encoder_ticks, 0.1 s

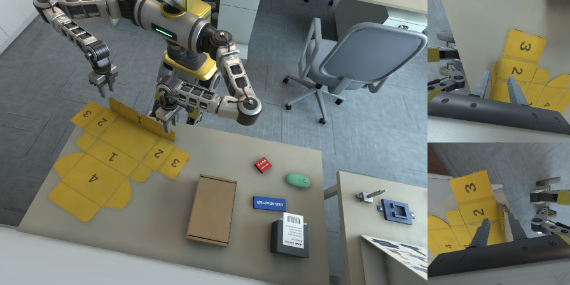R joints 91 49 -96 131 78 -88 171, 349 -164 114, 15 -6 -99, -99 -4 -15, 41. L joints 84 51 -88 132 76 -93 171, 349 172 113, 15 7 -99, 99 0 15, 40. Torso joints 337. Base. Camera 727 512 916, -45 -16 -88, -49 87 9
3082,2603,959,3543,2933,1042,3998,41,3001,2624,1043,3548,2909,993,3997,40,337,0,0,2048

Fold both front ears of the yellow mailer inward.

2890,2617,1142,3573,2827,934,3994,41,2886,2626,1141,3584,2824,937,4004,40,336,0,0,2048
